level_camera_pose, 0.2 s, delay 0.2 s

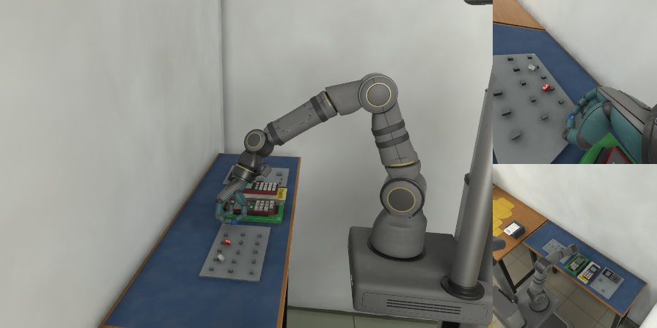R -36 516 956, 17 95 -25, -97 12 -21, 4, tips 15 26 90, 16 49 91, 5 37 57. Base. Camera 538, 0 35 94, 100 0 0
R491629489517595475403512479004t500500500i500500500m500500500 B500500500

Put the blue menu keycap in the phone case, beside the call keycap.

R495624497532583454420549533001t500502499i500498499
